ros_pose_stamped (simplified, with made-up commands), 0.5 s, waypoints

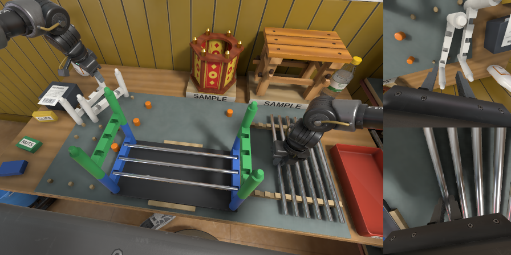R 481 -281 46, 1 0 -100, 2 -100 0, 13. L 674 492 216, 28 3 -96, 43 89 15, 43. Base. Head 9 54. Camera 122 11 715, 58 9 -81, 15 -99 0
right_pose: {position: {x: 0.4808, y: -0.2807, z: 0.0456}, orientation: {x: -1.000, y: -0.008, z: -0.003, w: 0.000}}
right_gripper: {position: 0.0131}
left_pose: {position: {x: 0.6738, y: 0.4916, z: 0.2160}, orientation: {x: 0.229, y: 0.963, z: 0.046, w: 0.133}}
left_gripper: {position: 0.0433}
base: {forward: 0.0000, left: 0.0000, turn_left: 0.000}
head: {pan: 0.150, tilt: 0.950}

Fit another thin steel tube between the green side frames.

right_pose: {position: {x: 0.4802, y: -0.2806, z: 0.2241}, orientation: {x: -1.000, y: -0.008, z: -0.003, w: 0.000}}
right_gripper: {position: 0.0000}
left_pose: {position: {x: 0.6737, y: 0.4916, z: 0.2161}, orientation: {x: 0.229, y: 0.963, z: 0.046, w: 0.133}}
